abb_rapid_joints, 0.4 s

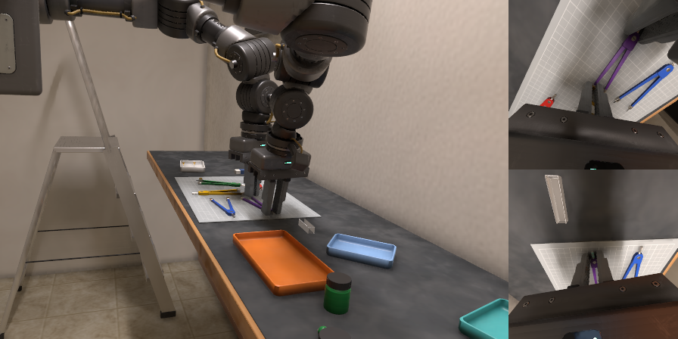R joints 82 25 -99 92 -68 -3 65, 532 -143 17, 0 18 -98, -100 0 0, 14. L joints 93 -13 -123 65 -60 16 -84, 546 -37 23, 0 1 -100, -97 -25 0, 7. Torso joints 740. Base. Camera 105 -786 257, 50 84 -21, 87 -50 6
T_ROB_R: MoveAbsJ [82.1,25.3,-99.4,91.6,-67.8,-3.2,65.0], vmax, fine, tool0;
T_ROB_R: g_MoveTo 14.5;
T_ROB_L: MoveAbsJ [93.3,-13.3,-123.4,65.1,-59.8,16.5,-83.7], vmax, fine, tool0;
T_ROB_L: g_MoveTo 6.9;
Set_torso [739.7];
Set_base [0.0,0.0,0.0];

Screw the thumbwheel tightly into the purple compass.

T_ROB_R: MoveAbsJ [82.2,25.4,-99.3,91.8,-67.8,-3.2,65.1], vmax, fine, tool0;
T_ROB_R: g_MoveTo 8.2;
T_ROB_L: MoveAbsJ [93.7,-13.3,-123.8,65.5,-59.3,16.9,-91.8], vmax, fine, tool0;
T_ROB_L: g_MoveTo 0.0;
Set_torso [738.1];
